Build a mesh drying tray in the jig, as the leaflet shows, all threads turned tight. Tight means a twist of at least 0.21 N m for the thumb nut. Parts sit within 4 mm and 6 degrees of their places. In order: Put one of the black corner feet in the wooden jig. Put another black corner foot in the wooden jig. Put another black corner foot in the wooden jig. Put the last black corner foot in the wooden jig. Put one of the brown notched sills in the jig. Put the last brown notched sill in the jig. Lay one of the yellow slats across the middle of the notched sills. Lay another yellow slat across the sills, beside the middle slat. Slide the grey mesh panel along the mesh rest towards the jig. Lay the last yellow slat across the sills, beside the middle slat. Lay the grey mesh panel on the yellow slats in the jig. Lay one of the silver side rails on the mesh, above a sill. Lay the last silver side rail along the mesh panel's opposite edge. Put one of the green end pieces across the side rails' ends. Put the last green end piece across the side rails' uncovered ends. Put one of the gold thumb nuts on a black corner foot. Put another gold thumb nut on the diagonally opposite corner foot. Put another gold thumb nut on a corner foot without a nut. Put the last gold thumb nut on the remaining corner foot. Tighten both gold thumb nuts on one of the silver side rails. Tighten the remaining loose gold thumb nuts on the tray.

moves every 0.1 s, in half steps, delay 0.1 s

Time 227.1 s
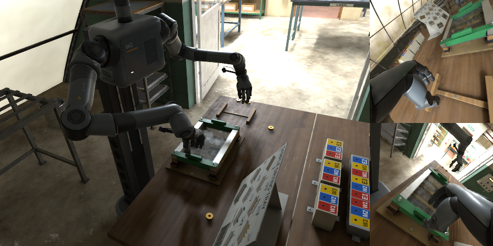C535 R492685474499600500542500591040t517518624i526575624m506575624r485575621e402614426 L566691589502600498470503595041t516482624i526425625m506424625r487460567e475633635

L497502513
hold
hold
hold
L505500506500496500500
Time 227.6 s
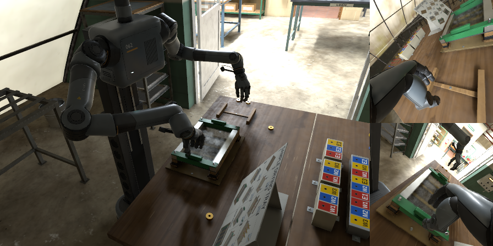C535 R492685474499600500542500591040t517518624i526575624m506575624r485575621e402614426 L565693594500600500467500594041t516482624i526425625m506424625r487460567e473633635

L513502518500492500500
L526504534500484500500
L536506551501478497500
L547510568501472497500
L553516576500468500500
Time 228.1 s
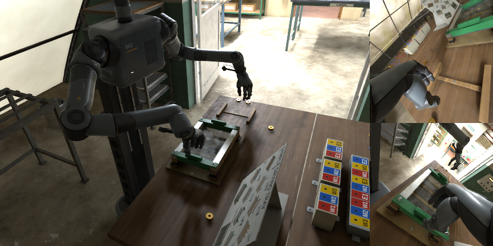C535 R491685474499600500542500591040t517518624i526575624m506575624r485575621e402614426 L570693601501600500456501590041t516482624i526425625m506424625r487460567e475633634

L550522569500470500500
L538524555502476499500
L522524531502484499500
L507520510502492499500
L498514501
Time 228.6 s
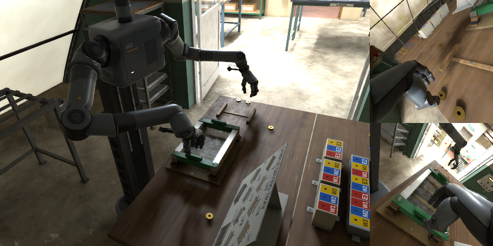C535 R492685474499600500542500591040t517518624i526575624m506575624r485575621e402614426 L581699617501600500436501577041t516482624i526425625m506424625r487460567e481634632

hold
hold
hold
hold
L500510500
L501524502
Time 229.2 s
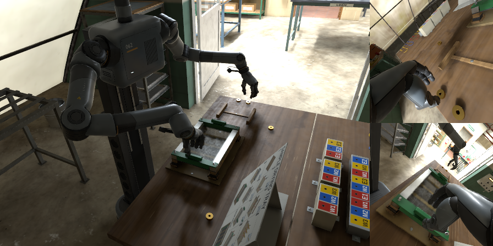C535 R492685474499600500542500591040t517518624i526575624m506575624r485575621e402614426 L581701617501600500435500576041t516482624i526425625m506424625r487460567e481635632

L501542502
L501554502
L501548502
L500532500
L498514501
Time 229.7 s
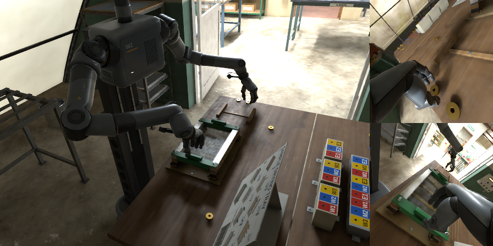C535 R492685474499600500542500591040t517518624i526575624m506575624r485575621e402614426 L581712618501600500435500576041t516482624i526425625m506424625r487460567e484637628

L498504501
hold
L500500500498500501500
hold
hold
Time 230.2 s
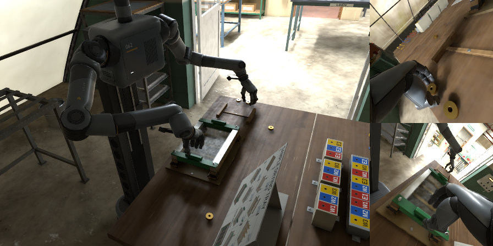C535 R491685474499600500542500591040t517518624i526575624m506575624r485575621e402614426 L581714618501600500435500576041t516482624i526425625m506424625r487460567e485638627

hold
Lt500496500i500503500m500504500
L498500501501500497500t500491500i499508500m500509500
L498502501t500487500i499512500m500513500
Lt500492500i499509500m500508500
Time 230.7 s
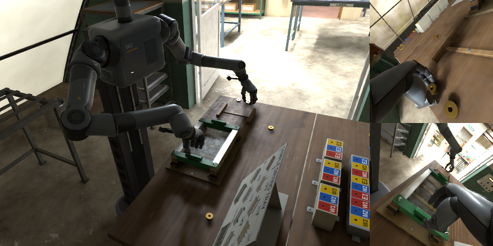C535 R491685474499600500542500591040t517518624i526575624m506575624r485575621e402614426 L581714618502600500435501576030t516476624i526430625m506430625r487460567e484638627

Lt501493498i500503499m500504498r500500499
Lt502484495i500505498m500506496r500500497
Lt503474490i499510496m500511494
Li499512496m500512495r500500497
Lt503474490i499514495m500514494r500500497
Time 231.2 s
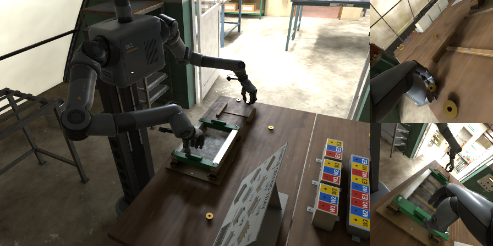C535 R492685474499600500542500591040t517518624i526575624m506575624r485575621e402614426 L581714618502600500435501576019t517469623i525434624m506434624r487460564e484638627

L500496500m500515494r500500497
L498490496500498500500t503474490i499514496r500500497
L496480491500496500500t504473489i499514496r500500497
L489474468500492500500t504472489
L480470445500486500500i499515495m500515494r500499498
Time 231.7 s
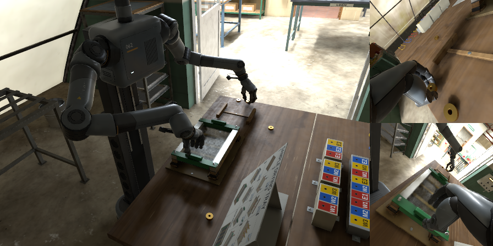C535 R492685474499600500542500591040t517518624i526575624m506575624r485575621e402614426 L581712617502600500434501575018t516469623i525435624m506435624r487460560e482638628

L471468423500480500500
L467466409500478500500
L466468403498476501500r500499499
L466470403498476501500e451534455
L468470402500476500500e456536442
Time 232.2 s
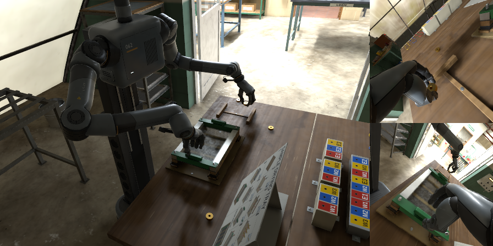C535 R491685474499600500542500591040t517518624i526575624m506575624r485575621e402614426 L572703593501600500420501560018t516469623i525435624m506435624r487458557e468642625

L468470402500476500500e460534437
L466472403500476500500e466530436
L466474403500476500500e477518458
L466472403500476500500e489508478
L466474403500476500500e497508479
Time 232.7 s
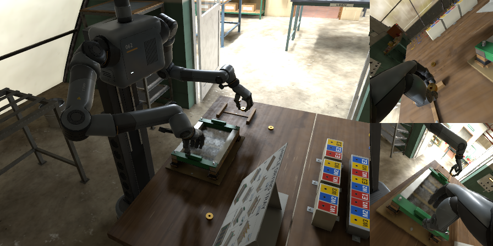C535 R491685474499600500542500591040t517518624i526575624m506575624r485575621e402614426 L563695566501600500409501541018t516469623i525435624m506435624r487458557e458650610

L466476403500476500500e509508482
L466476403500478500500e516510479
L466478403500478500500e526510476
L466480403498476501500e540510476
L469486415498478501500e538510473
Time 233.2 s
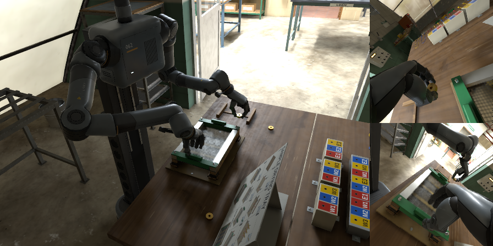C535 R491685474499600500542500591040t517518624i526575624m506575624r485575621e402614426 L553688539501600500402501520018t516469623i525435624m506435624r487458557e461653604

L476494429500482500500e536508473
L485504456500490500500e524504481
L493514481e507502492
L497512495498500501500
hold
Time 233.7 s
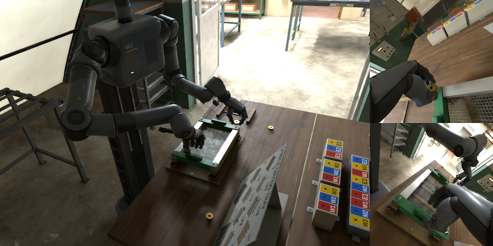C535 R492685474499600500542500591040t517518624i526575624m506575624r485575621e402614426 L549689526501600500400501509018t516469623i525435624m506435624r487458557e468654599

hold
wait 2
L498500501
L499504503501498502500
L499506503
L498506501
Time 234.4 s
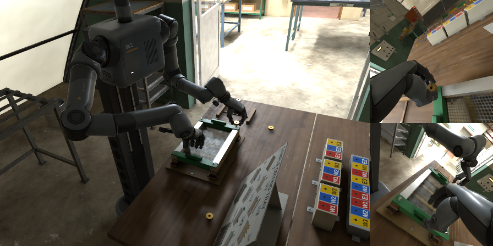C535 R491685474499600500542500591040t517518624i526575624m506575624r485575621e402614426 L548689526501600500400501508018t516469623i525435624m506435624r487458557e468654599

L497508499
L500508500
L500506500
L500506500
L500506500
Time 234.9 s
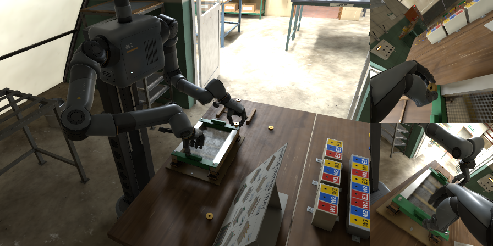C535 R491685474499600500542500591040t517518624i526575624m506575624r485575621e402614426 L548691526501600500400501508018t516469623i525435624m506435624r487458557e467654598

L500506500
hold
L498500501
hold
hold
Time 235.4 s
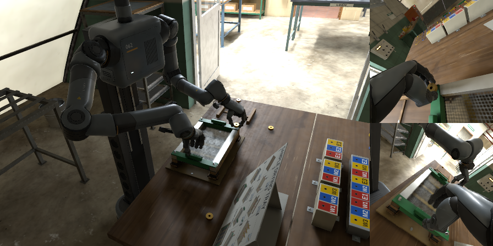C535 R492685474499600500542500591040t517518624i526575624m506575624r485575621e402614426 L548693526501600500400501508018t516469623i525435624m506435624r487458557e467654599

L500500500498512501500
L501500502498528501500
L499500503499560498500
L499500503499590498500e560458595
L501498502500604500500
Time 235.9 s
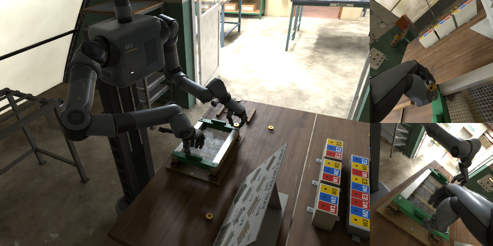C535 R491685474499600500542500591040t517518624i526575624m506575624r485575621e402614426 L548693526501600499405501531018t516469623i525435624m506435624r487458557e470652606

L501498502500606500500
L500500500498604501500
L498500501501602502500
L499500503501602502500
L501500502501602502500e601428484
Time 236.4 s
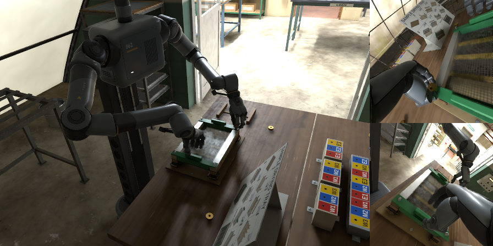C535 R492685474499600500542500591040t517518624i526575624m506575624r485575621e402614426 L548693527501600500472501596018t517470623i525435624m506435624r487458557e499631627

L501500502501602502500
L498498501499604503500t503471488m500513495r500499499
L498498501499606503500
L499498498500608500500
L499498498500608500500
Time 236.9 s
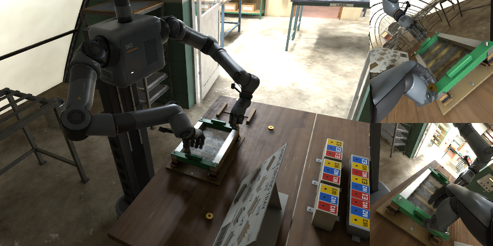C535 R492685474499600500542500591040t517518624i526575624m506575624r485575621e402614426 L549693527501600499564500577018t516470623i525435624m506435624r486457556e520621615

L497498499500604500500
L497496499502570499500
L497498499502528499500
L498498501
hold
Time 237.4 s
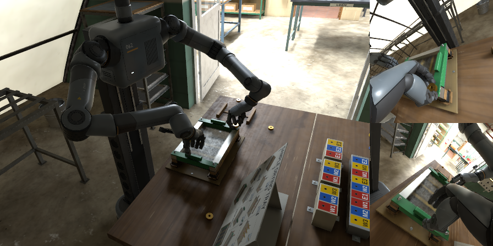C535 R492685474499600500542500591040t517518624i526575624m506575624r485575621e402614426 L549693526501600499599500517018t516470623i525435624m506435624r486457556e528621599

hold
hold
Rt500498500i500503501m500501500
Rt500490501i501510502m500508501r501492497
Rt500479501i502521502m500519502r502476483
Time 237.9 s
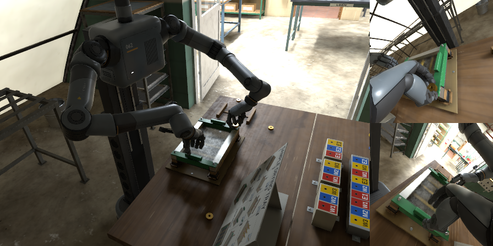C535 R492685474499600500542500591040t517518624i526575624m506575624r485575621e402614426 L549693527501600499599500516018t516470623i525435624m506435624r486457556e528621599

Rt500475499i502523499m500527500r502466459
Rt500479497i502519497m500524499r501476454
Rt500488497i501510497m500514498r500491466
Rr500499485
Rr500500494
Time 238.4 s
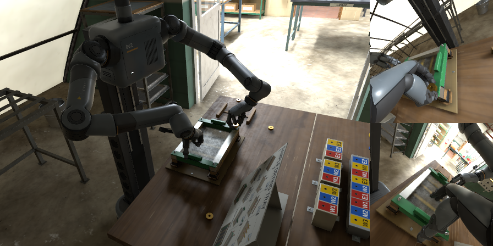C535 R492685474499600500542500591096t517489623i529603625m506606625r487540572e402614426 L549693527501600499599499516018t516470623i525435624m506435624r486457556e528621599

Rr500500498
Rt500507502i500498501m500498500 Lt504476491i499513496m500512495
R499494498500502500500t500513502i499493501m500492500 Lt502489497i500505498m500505498
R500486496500504500500t500517501i499489501m500488500 L498496501t500501500i500499500m500499500
R504486480500510500500i499488500m500488500 Li500499500
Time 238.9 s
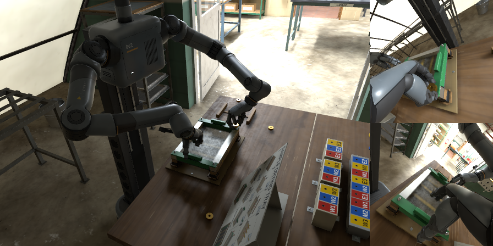C535 R492685474499600500542500591094t517493623i529603624m506604624r487540567e402614426 L549693527501600499599499516019t516470623i525435624m506435624r486457556e528621599

R508494462500520500500t500510500i499488500m500488500 L498496501t500501500i500498500m500498500
R511504446500528500500t500511500i499488500m500488500 L500494500t500501500i500498500m500498500
R514508433500534500500t500510500i499488500m500488500 L500494500t500504500i500495500m500496500r500500501
R515512430500536500500i499489500m500488500 L499492498t501509500i501492501m500492500r500501505
R515514430499538498500t500503500i500495500m500495500 L500488500t501510500m500494500
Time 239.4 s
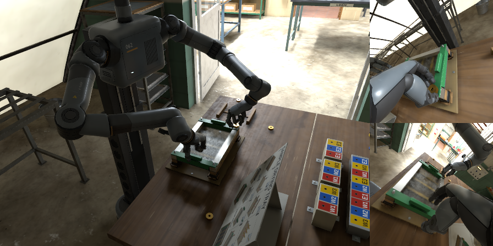C535 R494684462499600501560500580054t517513624i527583625m506584624r487540567e398612425 L549692527501600499599499516027t516475624i526431624m506431625r486457556e528621599

R516516432499538498500t500502500i500496500m500495500 L501476502t501505500i500497500m500496500r500501505
R516518432498536501500t500503500 L498466501i500499500r500501505
R516518432498536501500t500504500i500496500m500497500r500500499 L498468501t500499500r500501505
R516516432499536498500t499500500i500499500m500499500r500500499 L500476500r500501504
R516518432499536498500t499500500r500500499 L502486499
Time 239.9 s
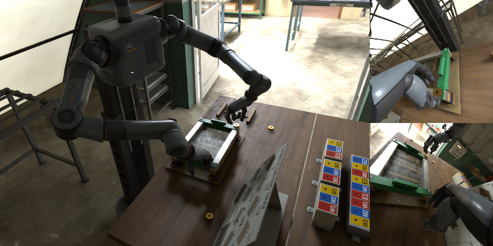C535 R499689443499600500584501554041t517518624i526576625m506576624r487540567e396613426 L548685527501600499599499516040t517482623i526425625m506425625r487459565e529619601

R516520432500536500500r500500501
R516522432498538501500r500500501
R516522432497538499500t501500500
R517524434499536498500
R515524435499536498500
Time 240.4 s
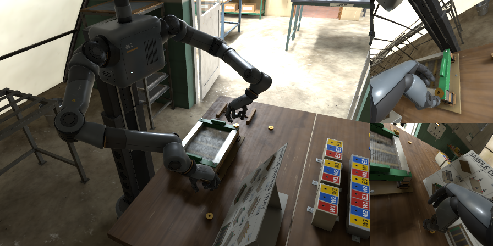C535 R503694425499600500598501522041t516518624i526575625m506576624r487540567e397617428 L549683527501600499599499516040t517482624i526425625m506425625r487460567e529618601

R512526443498532501500
R510526453498528501500
R507524470497518499500
R501522488499508498500
R499512498500504500500
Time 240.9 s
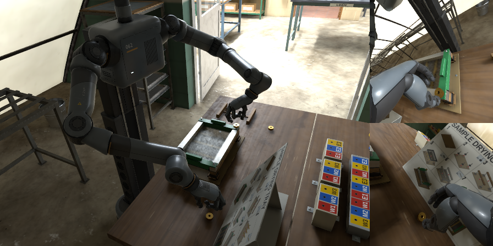C535 R506701410499600500600501495041t517518624i526575625m506576624r487540567e401622431 L549684526501600499599499516040t517482624i526425625m506425625r487460567e529618601

R500504500
hold
hold
hold
R500508500
R500520500499500498500
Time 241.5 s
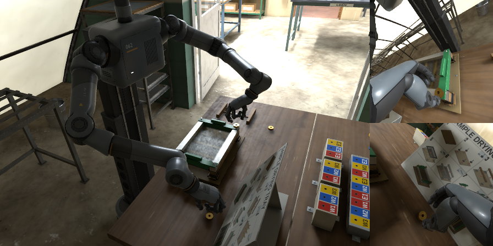C535 R507703410499600500600501493041t517518624i526575625m506576624r487540567e402623432 L549684527501600499599499516040t517482624i526425625m506425625r487460567e529618601

R501538502
R499550503499500498500
R500544500
R500530500
R500512500
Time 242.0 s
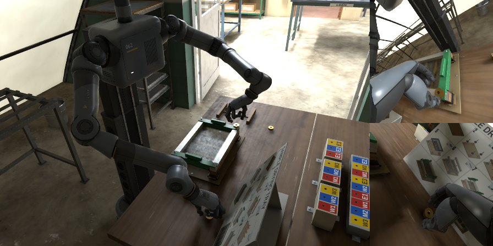C535 R507713410500600500600500493041t517518624i526575625m506576624r487540567e405627435 L549684526501600499599499516040t517482624i526425625m506425625r487460567e529618601

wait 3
R500500500
hold
hold
R498502501t500506500i499494500m500495500 L500492500500498500500
R498504501t500511500i499489500m500489500 L501486502500496500500
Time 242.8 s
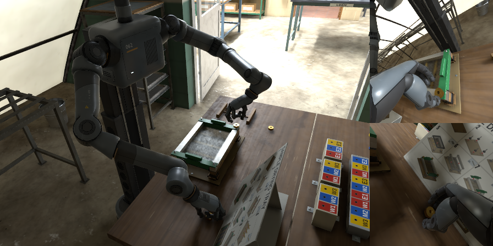C535 R507714410500600500600500493041t517518624i526575625m506576624r487540567e405628435 L549684527501600499599499516040t517482624i526425625m506425625r487460567e529618601

Rt500512500i499488500m500488500 L510488506500486500500
Rt500510500i499494500m500493500 L520494508500476500500
Rt500499500i500497500m500498500 L529498510500468500500
R500500500t501510497i500494498m500495498r500500499 L533504513501464502500
Rt502522492i499488496m500489495r500500497 L533506513500464500500
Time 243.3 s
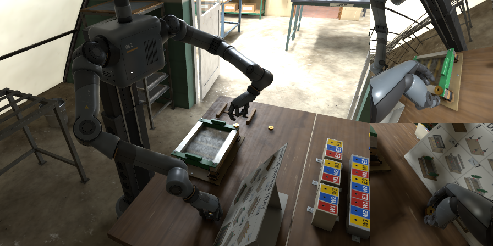C535 R506715410500600500600500493022t517527624i525565625m506566625r487540567e405628435 L552681528501600499595499533040t517482624i526425625m506425625r487460567e529617605

Rt503530488i499485494m500486493 L533506513500462500500
Rt503530488r500500497 L533508513500462500500
Rt504530488i499483494m500485493r500500497 L533508513500462500500
R499490503500498500500r500500497 L531510514499462498500
R497480508500494500500r500500497e491484487 L531508514499464498500
